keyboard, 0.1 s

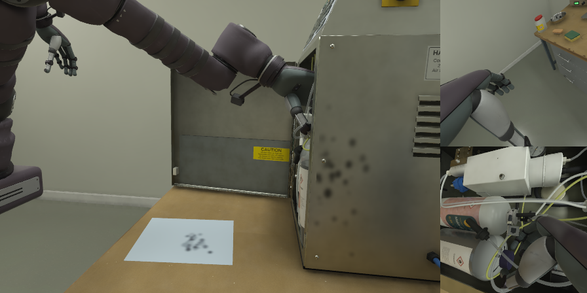R 202 77 579, 38 69 -62, 85 0 52, 26, tips 15 12 137, 15 71 140, 6 35 80, -9 32 70, -22 32 63. L -537 -61 1091, 0 100 0, -16 0 -99, 114, tips 15 24 137, 21 -109 141, 4 -109 141, -13 -110 136, -28 -111 118. Camera 309, 0 17 99, 100 -2 0

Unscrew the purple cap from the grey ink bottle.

R> z9
